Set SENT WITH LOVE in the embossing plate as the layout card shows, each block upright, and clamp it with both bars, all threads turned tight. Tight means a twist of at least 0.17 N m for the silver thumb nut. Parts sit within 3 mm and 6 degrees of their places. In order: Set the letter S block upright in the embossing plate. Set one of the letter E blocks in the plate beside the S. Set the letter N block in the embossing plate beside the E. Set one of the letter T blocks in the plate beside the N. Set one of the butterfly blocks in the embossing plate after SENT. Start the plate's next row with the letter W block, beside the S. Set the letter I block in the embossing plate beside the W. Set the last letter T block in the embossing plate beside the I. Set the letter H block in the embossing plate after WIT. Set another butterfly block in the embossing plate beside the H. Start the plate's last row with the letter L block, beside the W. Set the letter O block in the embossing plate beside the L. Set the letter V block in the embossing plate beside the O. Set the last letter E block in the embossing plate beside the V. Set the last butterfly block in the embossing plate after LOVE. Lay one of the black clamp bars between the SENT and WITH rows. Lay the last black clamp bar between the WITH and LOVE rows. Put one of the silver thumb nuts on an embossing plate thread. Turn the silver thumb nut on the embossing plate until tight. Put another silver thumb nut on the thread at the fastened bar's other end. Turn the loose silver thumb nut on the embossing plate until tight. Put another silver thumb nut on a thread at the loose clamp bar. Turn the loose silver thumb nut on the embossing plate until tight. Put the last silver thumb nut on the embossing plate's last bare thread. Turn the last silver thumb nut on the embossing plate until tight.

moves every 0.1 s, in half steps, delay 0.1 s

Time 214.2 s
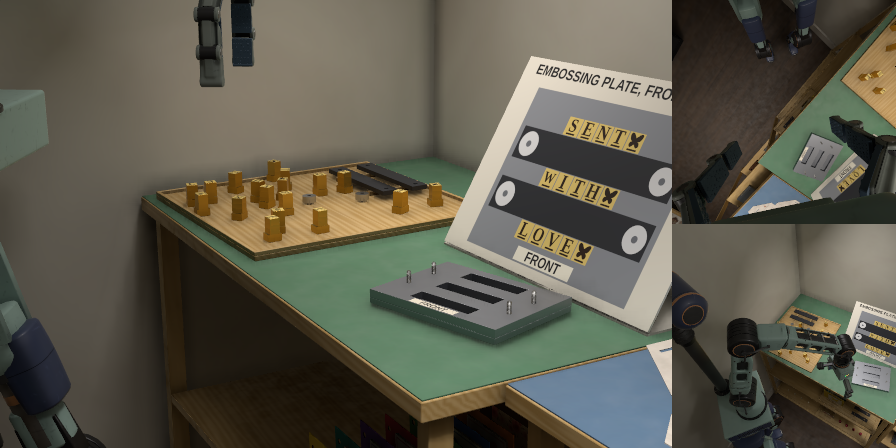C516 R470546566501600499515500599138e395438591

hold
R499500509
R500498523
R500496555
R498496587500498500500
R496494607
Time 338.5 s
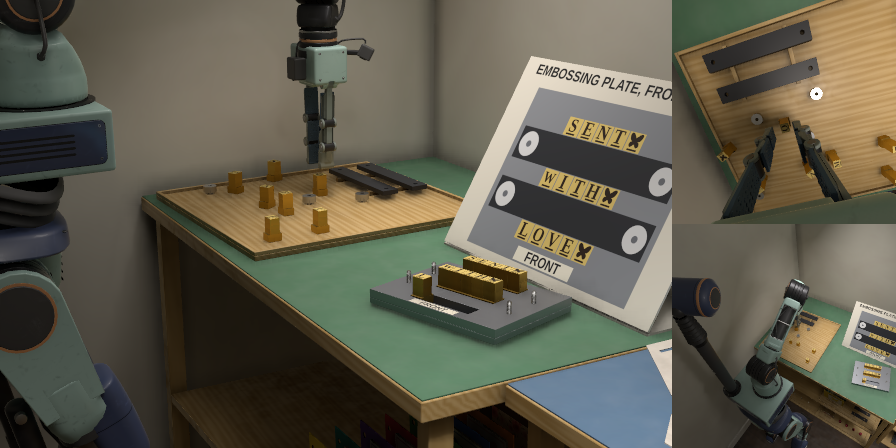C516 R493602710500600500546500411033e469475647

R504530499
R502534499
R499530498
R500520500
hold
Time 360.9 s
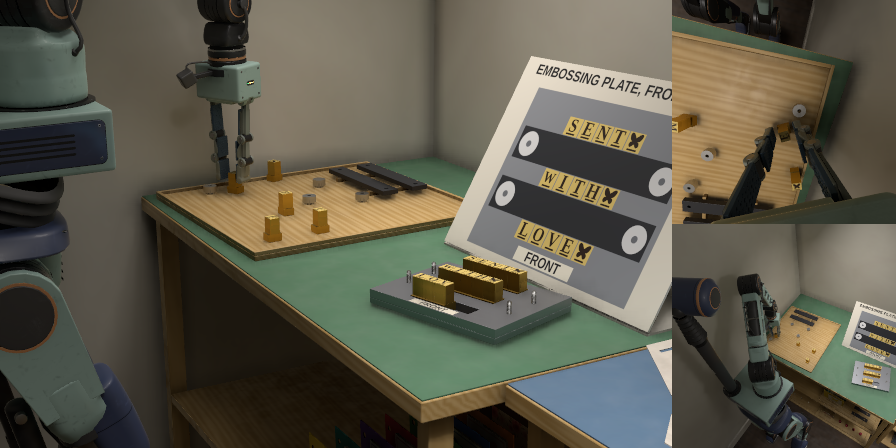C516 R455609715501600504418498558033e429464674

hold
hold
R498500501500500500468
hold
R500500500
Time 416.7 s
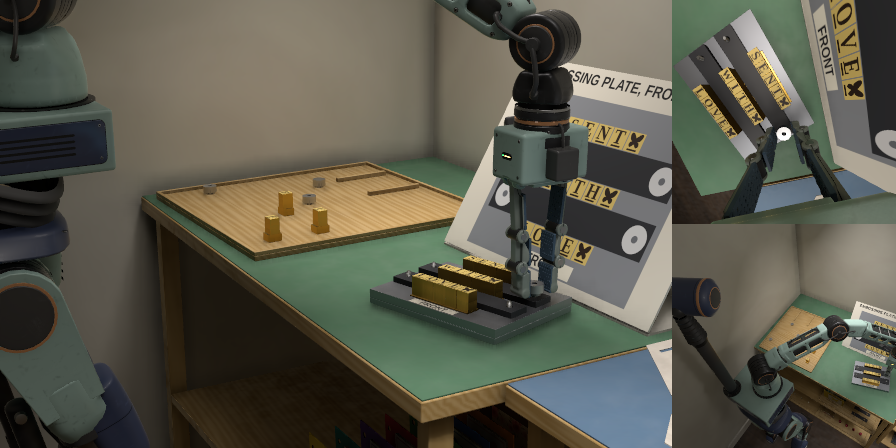C516 R560608566500600500582500557028e488501602

R500500500500380500500
R500500500500382500500
R500500500502384499500
R500500500503382501500
R500500500500380500500
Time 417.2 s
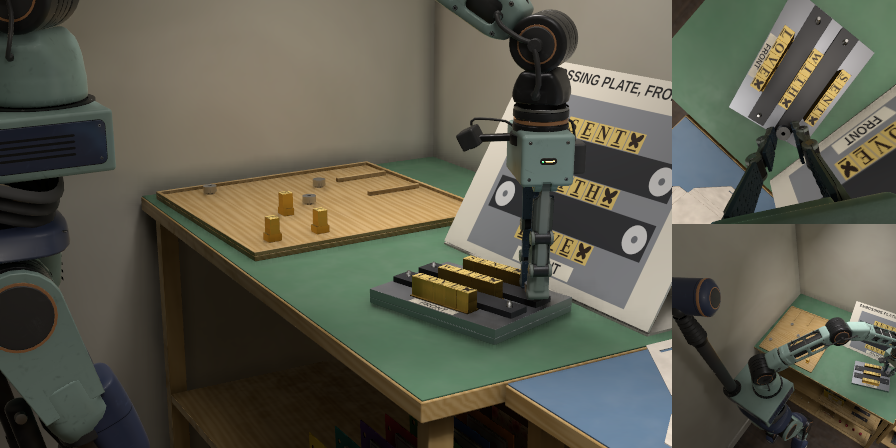C516 R560608566500600500485500599028e486498595

R500500500500382500500
R500498500500380500500
R500500500502382499500
R501500502502382499500
R498500501500380500500
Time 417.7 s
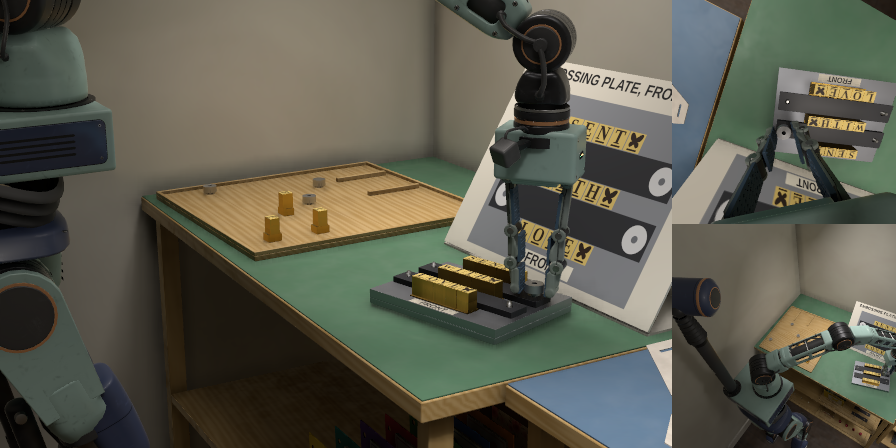C516 R560607566500600500405500530028e484498588

R498500501500382500500
R500500500502382499500e496504482
R500500500503388501500
R500500500500430500500
hold
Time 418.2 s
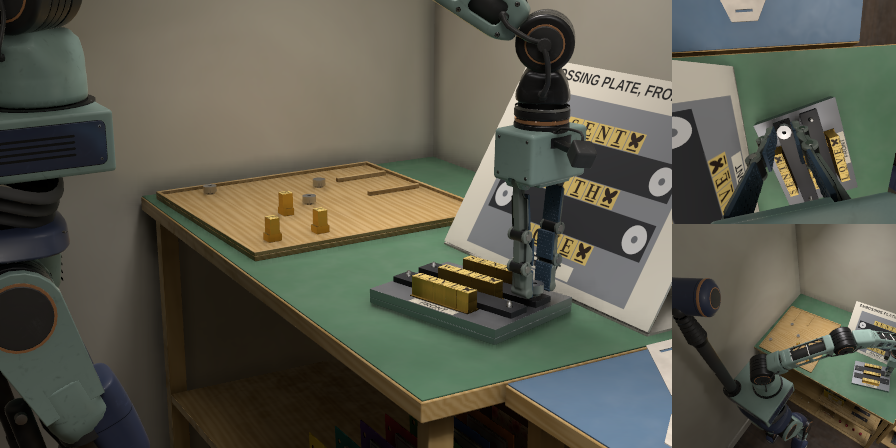C516 R559607566500600500427500432028e483498583

hold
hold
R500500500500550500472
R500500500500600500500
R503500501500616500500
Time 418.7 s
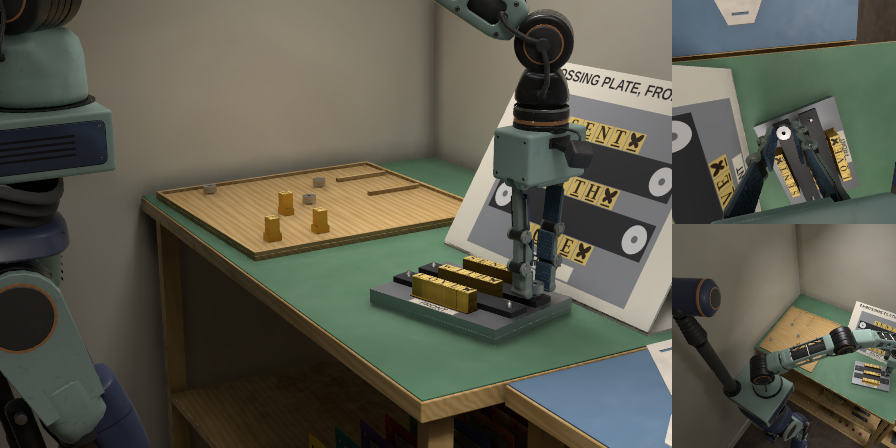C516 R559607566500600500414500449024e483498583

R500500500498618501500
R500500500498622501500
R500500500498618501500
R500500500500618500500
R500500500498618501500
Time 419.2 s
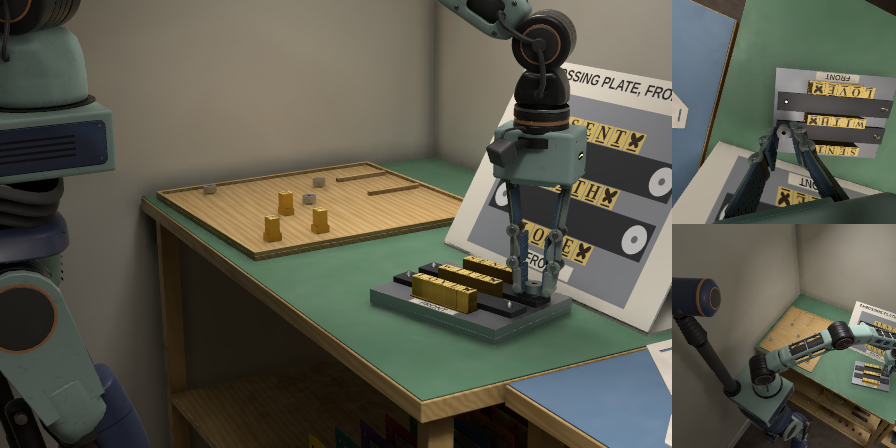C516 R560607566500600500416500555022e485498589

R500500500499618503500
R498500501500618500500
R498500501500620500500
R498500501498622501500
R498500501499620503500
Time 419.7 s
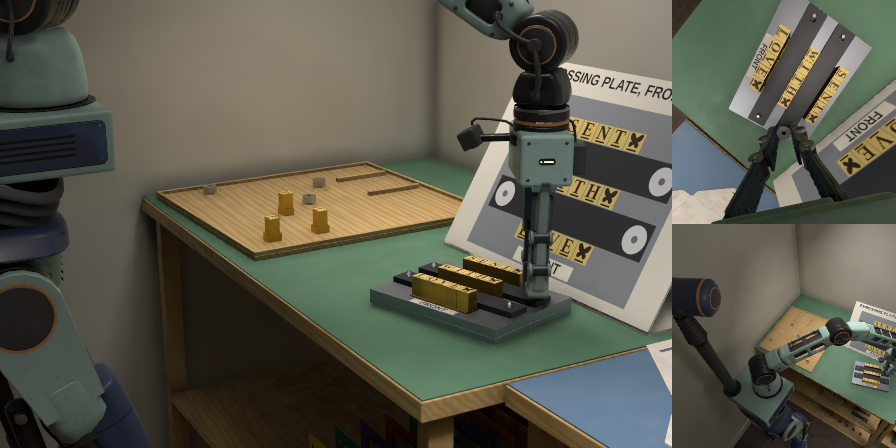C516 R560608566500600500512500599022e486499595

R498500501500618500500
R498500501500620500500
R499500503498620501500
R499500503498620501500
R499500503500618500500
